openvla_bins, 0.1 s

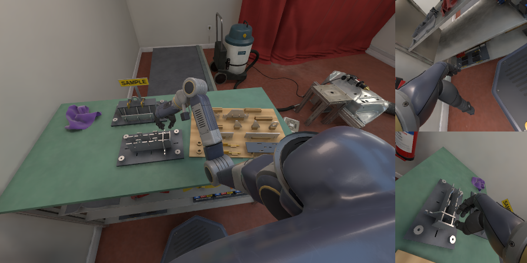R -142 -24 648, -10 59 80, -100 -6 -7, 15, tips 15 32 124, 23 62 125, 6 62 126, -10 40 65, -21 39 59. L -268 717 687, 0 61 79, 47 70 -54, 96, tips 15 12 123, 21 -106 124, 4 -106 125, -13 -107 122, -28 -104 102. Base. Head -28 52. Camera 1505, 0 -61 -79

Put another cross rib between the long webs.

140 124 132 128 137 140 41 128 128 128 128 128 128 128 128 128 128 128 128 128 128 128 128 128 128 128 128 128 255 128 128 128 128 128 128 128 128 128 128 128 128 128 128 128 128 128 128 128 128
